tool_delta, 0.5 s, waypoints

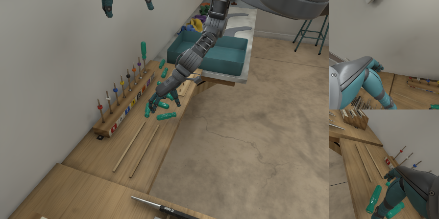R 6 604 722, 0 100 0, -95 0 -30, 96, tips 15 -12 123, 24 106 124, 6 106 126, -10 40 66. L -93 175 621, 0 100 0, 92 0 39, 96, tips 15 12 123, 21 -106 124, 4 -106 125, -13 -107 122. Base. Camera 667, 0 65 76, 100 0 0

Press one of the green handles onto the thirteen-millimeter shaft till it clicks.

R497507462500500498500t500500500i500500500m500500500r500500499 B500500500
